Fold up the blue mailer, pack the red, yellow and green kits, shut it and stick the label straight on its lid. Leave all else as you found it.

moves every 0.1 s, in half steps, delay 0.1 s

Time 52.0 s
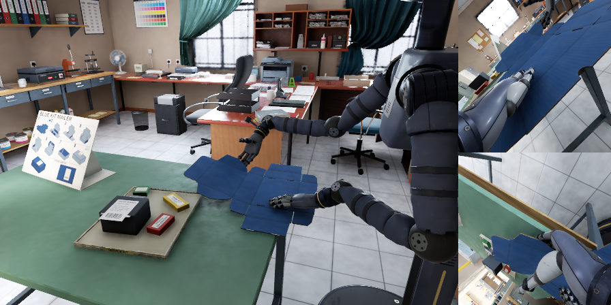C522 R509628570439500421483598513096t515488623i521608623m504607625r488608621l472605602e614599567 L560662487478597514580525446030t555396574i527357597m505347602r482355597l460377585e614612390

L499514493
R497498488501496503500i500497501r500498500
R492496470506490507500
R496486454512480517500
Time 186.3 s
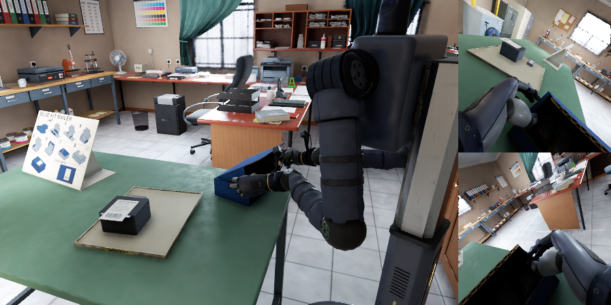C522 R544629547410542513514500599001t519537624i524554625m506552626r490543556l478542550e662607503 L508630500465543583592501538024t514472625i524434625m507432626r490459562l478460557e564605392

L501500498r500500502
L502498495r500500502l501500501
L512490483
Rt499517493i498494498 L519480467t500504500i500496500m500496500r500501501
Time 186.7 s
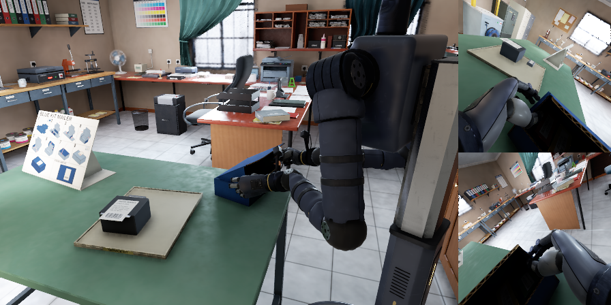C522 R544629547410542513514500599001t519537624i524554625m506552626r490543556l478542550e662607503 L508629499465543583592501538023t515472625i524434625m507434625r490459565l478460559e564604391

L518472447496500494500t500514499i500488500m500488500
L505466432492500490500t500524498i500480500m500480500l500501501e494468436
L478462427485502484500t501529497i500476500m500477500e463464431
L459466435478510481500t500524499i500481500m500478500e430462436
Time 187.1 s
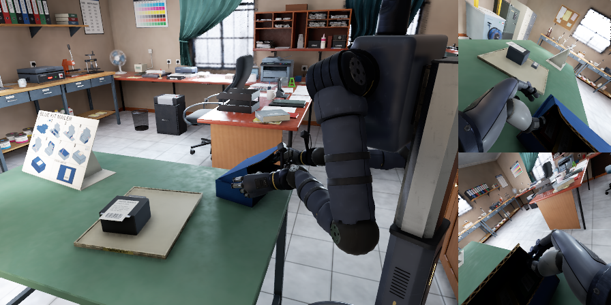C522 R544629547410542512514500599000t519538624i524554625m506552626r490543556l478542550e662607503 L511623487468548581592497538058t515491624i524418626m507419626r490460566l479461559e563598378

L452476465472524485500t500510501i500487500e392462451
L453486496467538491500e364458471
L454492514463548494500t500496501i500497500
L455494521463552494500
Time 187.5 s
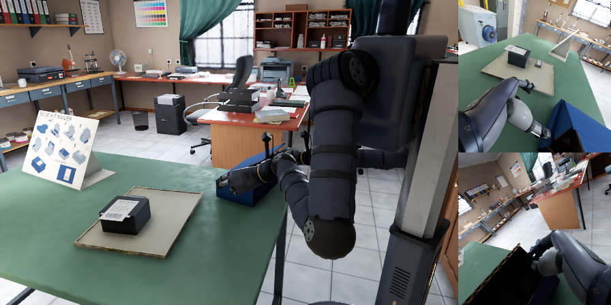C522 R544629547410542512514500599000t519538624i524554625m506552626r490543556l478542550e662607503 L502619481489567573598496519091t515507624i524401626m507401626r490460566l478461560e536589371

L456496524463552494500
L455496526462552496500
L455496526462552496500
L457498527463552494500
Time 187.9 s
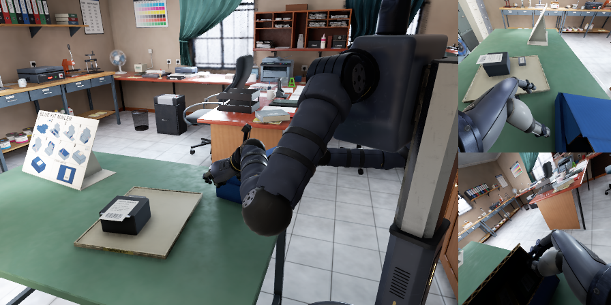C522 R544629547410542512514500599000t519538624i524554625m506552626r490543556l478542550e662607503 L493619485515585551598493483090t516505625i524401626m507401625r490460566l478461560e510576377

L458500534465550491500
L460502550465544484500
L461508581466536474500
L464512609466526465500
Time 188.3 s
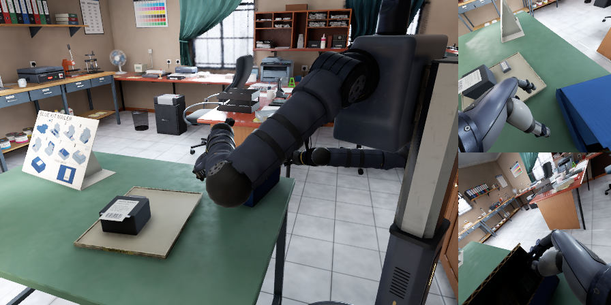C522 R544629547410542513514500599000t519538624i524554625m506552626r490543556l478542550e662607503 L485620493535592519586476455090t516506625i524401626m507401625r490460566l478461560e496574396

L478514617468520464500
L492514610470516464500
L516516601469514466500
Rt499518493i499495498m500494496 L542520596469514466500
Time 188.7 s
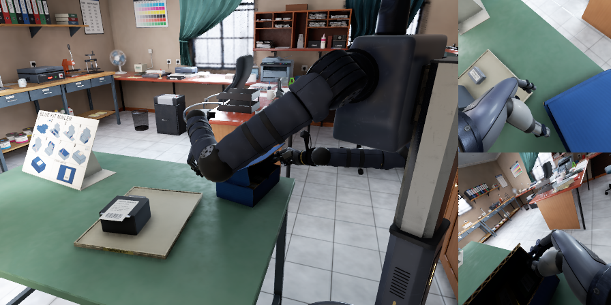C522 R544629547410542512514500599000t519538624i524554625m506552626r490543556l478542550e662607503 L482623515560579492568443453090t515506625i524401626m507401625r490460566l478461560e493575435

L558520585474512471500
L559518573482508481500
L548514555493502492500
L534510535498500499500
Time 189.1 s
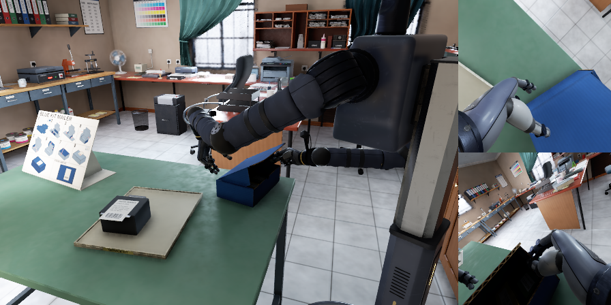C522 R544629547410542512514500599000t519538623i524554625m507552626r490543556l478542550e662607503 L495626532573564474551425459090t516506625i524401626m507401625r490460566l478461560e501571460

L518506519
L507502508
hold
hold
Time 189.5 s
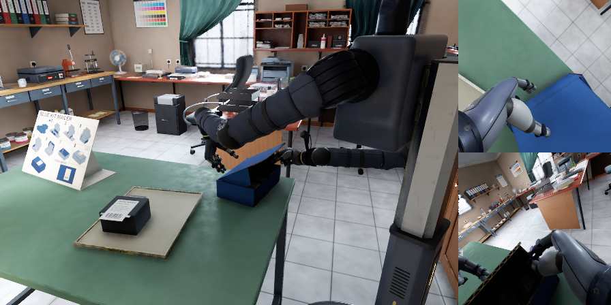C522 R544629547410542512514500599000t519539623i524555626m507553626r490543556l478542550e662607503 L498627536572564474552425459090t516506625i524401626m507401625r490460566l478461560e502571462

hold
Rt499509497i499497499m499496498 L502502495500496500500
R500502500t500499500i500499500m500499500 L507502490500494500500
R500500500t500499500i500502500m500502500 L510502483502490501500
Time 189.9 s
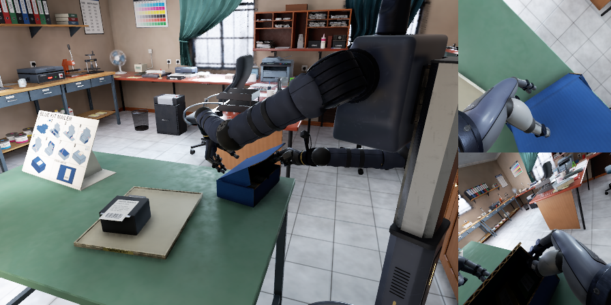C522 R544629547410542512514500599001t519538624i524555626m507553626r490543556l478542550e662607503 L499627535573564476553425460090t516506625i524401626m507401625r490460566l478461560e502572460

R500498500t500498500i500503500m500503500 L513502477501486503500
R498496499t500497500i500504500m500505500 L514502473501486503500
R501494498t499492500i500509500m500511500r500499502l500499501 L513502477502488501500
R515488496t497491501i501509500m500511500r500496504l501498505 L509502484502492501500e493508473
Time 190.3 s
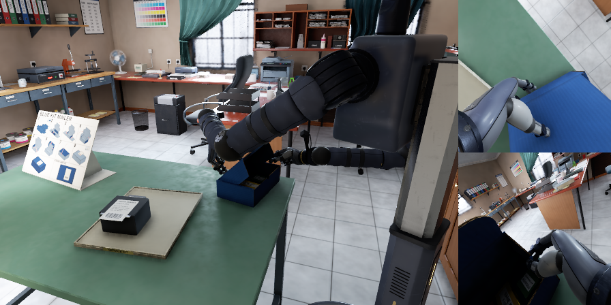C522 R544628547410542512513500599011t519534624i524560626m507559626r490543556l478542551e662607503 L502627530574566484558426464090t516506625i524401626m507401625r490460566l478461560e501577451

R531484494t496504501i499496500m499495500r500497510l501497509 L506502492500496500500t499500500
R549478498499500497500t497505501i499494500m499494500
R562472508495500491500t499507500i499493500e561476525 L503500499
R567466532490498482500t500507499i500493499m500494499e560470562
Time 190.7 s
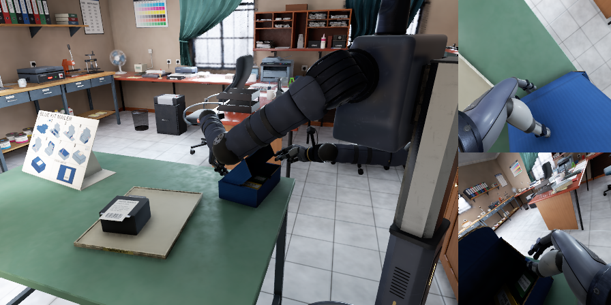C522 R553624547412545511513501599007t515535625i524558626m506557626r490540566l479539559e672603505 L502627529574565485558426466091t516506625i524401626m507401625r490460566l478461560e500577449

R558462552487494476500i500493500e549464597 Lt498499500
R532456550487480470500t500505500m500495500
R507450534488464468500t500504500m500497500
R487448514489454466500t500504498i499496498m500498499
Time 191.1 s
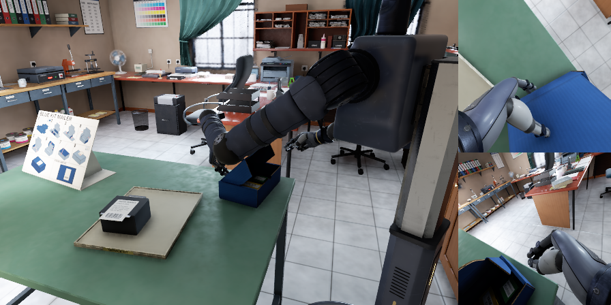C522 R562616555422563495500508600000t515541625i524552626m506552625r490540566l479539560e679594530 L503627529574565485558426466090t515506624i524401626m507401625r490460566l478461560e500578449

R479446504491448467500t501511496i498494497m500494497r500500498l500500498
R476446500491446465500r500500497l501500497
R474444499490446465500t500504499i500498499m500498499r500500497
R473444492491446465500t500503499r500500497l501500497
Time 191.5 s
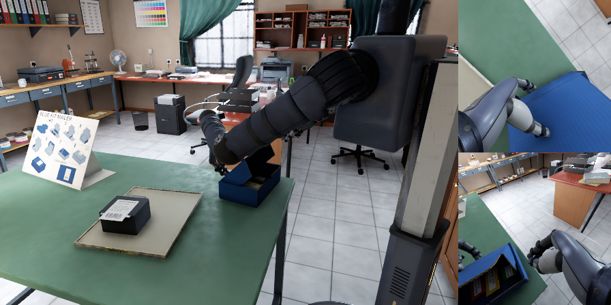C522 R558605555448578465467519592000t515543624i524551625m507550625r490540563l479539557e670581556 L502627529574565485558426466090t515506624i524401626m507401625r490460566l478461560e500578449

R472444479493446466500r500500497
R470446454500446465500r500501498l500501498
R469446429507446466500 Lt500499500
R469446413509446465500
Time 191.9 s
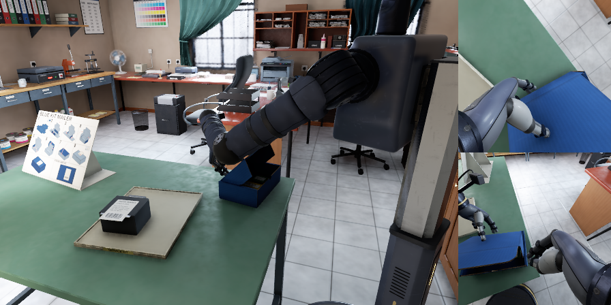C522 R553594545486587452440531574000t515542624i524551625m507551625r490541560l479540555e648575567 L502627529574565485558426466090t514506624i524401626m507401625r490460566l478461560e500578449

R470448407512448464500e349464524
R471460399517448468500e353442519
R475478390522450475500e363422512
R478498383524454480500e370414501
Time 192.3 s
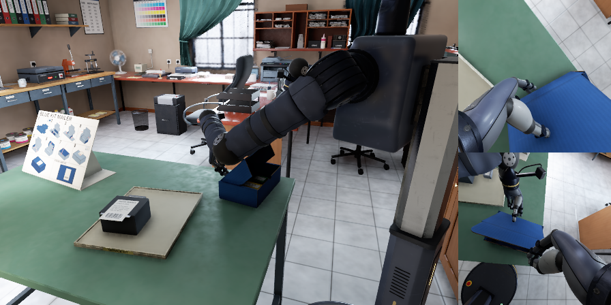C522 R549586525523591465424539552000t515542624i524551625m507551625r490541560l479540554e618564572 L502628529574565485558426466091t515506624i524401626m507401625r490460566l478461560e500578449

R480514384524460487500e377412486 Lt500498500
R479522409515474491500e405436477
R483524442506490496500e443474476
R490514474500498500500
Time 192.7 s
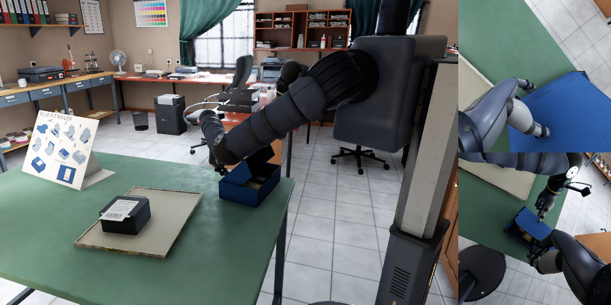C522 R545590506536592483418540541000t515542624i524551625m507551625r490541560l479540554e597551568 L502627529574565485558426465089t515505624i524401626m507401625r490460566l478461560e500578449

hold
Lt500500501
R500500500
R498500499
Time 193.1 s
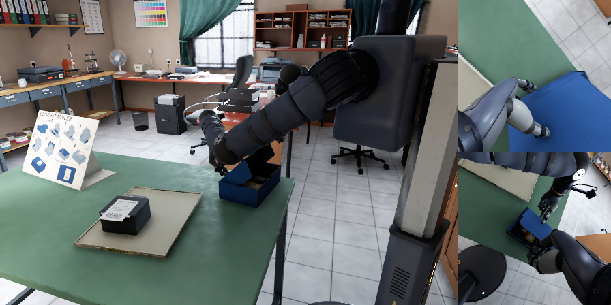C522 R545590505535592482417539540000t515542624i524551625m507551625r490541560l479540554e596551567 L502627529574565485558426466090t515505625i524401626m507401625r490460566l478461560e500578449

R494500504499496497500 L501500498
R490502508498492495500
R490508508498494495500 L505500494499496502500
R493518506500496500500 L508500488500494500500t500501499
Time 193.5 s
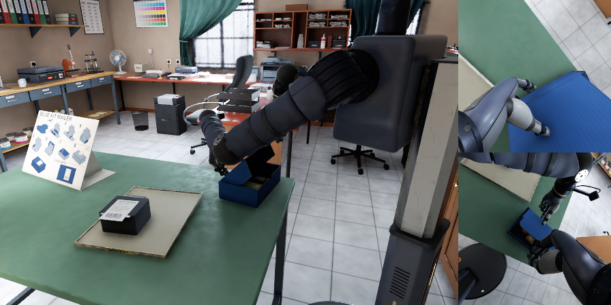C522 R543591506538591483417542537000t515542624i524551625m507551625r490541560l479540554e596551567 L503627529574566485559426466089t515505625i524401626m507401625r490460566l478461560e500578448

R505530498503498508500 L508500486500494500500
R519536491507498514500 L508500488500494500500
R528542486509500519500
R528546486508500521500
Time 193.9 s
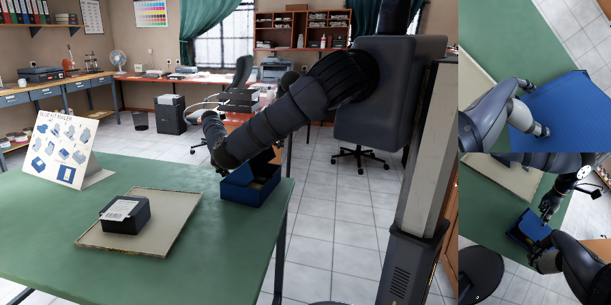C522 R546598505530594487413533537000t515542624i524550625m506549624r490541560l479540554e600555567 L504627526575566488560426469090t515506624i524401626m507401625r490460566l478461560e500579445

R525546489509500524500
R519544491511500525500
R515542491513500530500m500499500
R511542494514500533500m499500500
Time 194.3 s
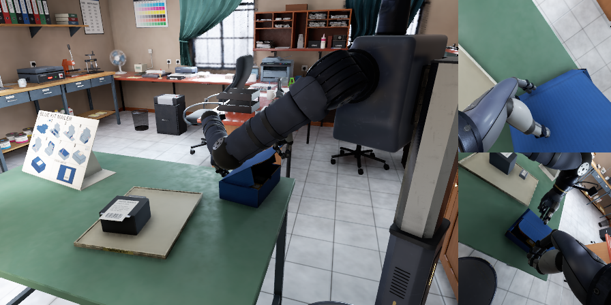C522 R549607503512599495409513539000t515542624i524550625m506549624r490541560l479540554e605562567 L504628527575565488560426469090t515506624i524401626m507401625r490460566l478461560e500579445

R507540499514500533500e523526497
R501540503514500533500t500504499e521524496
R493542506513500534500e519528491
R486542507513502534500 L500502500500500500500m499502500
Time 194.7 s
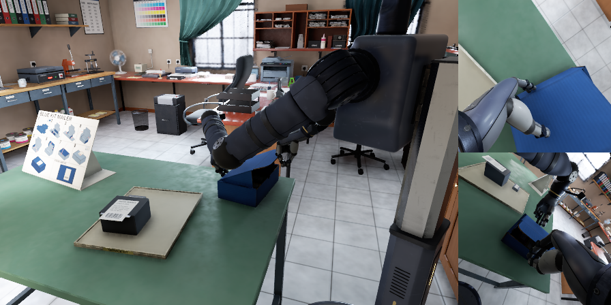C522 R549615503487599505409486538000t515541624i524550625m505547624r490541560l479540554e609568566 L504627527574566489560427468092t515506624i524400626m507398625r490460566l478461560e500579445

R479540512513502530500
R473538516512502527500 Lm499506501
R467534520510500522500t500504498i499498500 Li499504500
R463528523508500517500 Li499507501m498512502
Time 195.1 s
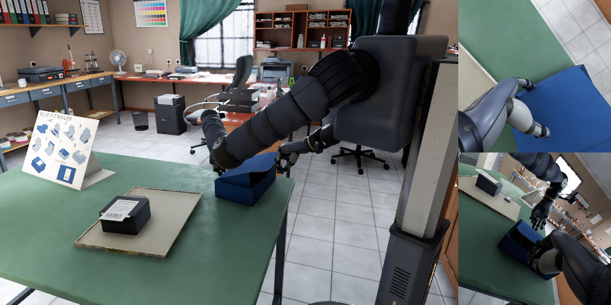C522 R545622505467593514414464537000t516541624i524550625m505540620r490541560l479540554e612573564 L502627527573568490562429468096t515506624i525394624m508391623r490460566l478461560e499579445

R460524526506502511500e496498500 Li498509502m498515503
R459520528505502509500e491494500 Li498511503m497518503
R463514523503500508500t500504499m500508504e493494501 Li499510502m498516502
R465508519504500511500t500503499 Lm499513502
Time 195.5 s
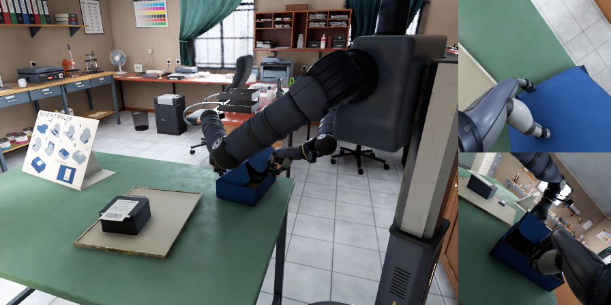C522 R538626509459590518418456536000t517541624i524551626m505542621r490541560l479540554e611574563 L502627527574566489561427468094t516510623i523402625m505399625r490460566l478461560e499579445

R468506516503500512500 L511502496500500500500t499495502m500512501
R474504514505500513500 L511504496501500503500t499493502
R482502510509500519500 L511506496505502509500t499492502i500501501
R491502505511500525500 L513508495507502514500t498491502i500498500m501508500
